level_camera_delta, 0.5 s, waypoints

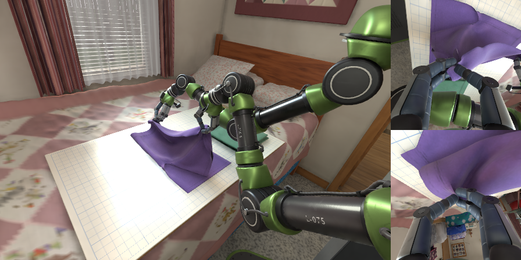R -155 476 844, -42 80 -43, 58 -13 -80, 0, tips 0 -4 140, 12 8 144, -12 6 144. L 69 380 629, -10 98 18, -78 -19 60, 0, tips 0 5 140, 12 -7 144, -12 -8 144. Base. Camera 614, 5 53 85, 100 -9 0

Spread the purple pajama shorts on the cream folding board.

R499499499500500500500t500521487i500481490m500483491 L500500499500500500500t500480487i500519490m500521489 B501501500
